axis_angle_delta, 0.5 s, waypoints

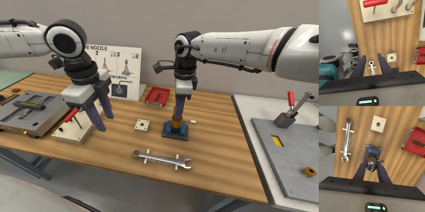R 515 82 132, 0 0 -100, 96 27 0, 37. L 348 298 168, 0 0 -100, 99 14 0, 45. Camera 148 29 499, 69 25 -68, 35 -94 0

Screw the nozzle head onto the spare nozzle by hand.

right position: 0.0 0.0 -0.4; rotation: 0.00 0.00 -1.00 28.3; gripper: 4.9
left position: 0.0 0.0 0.0
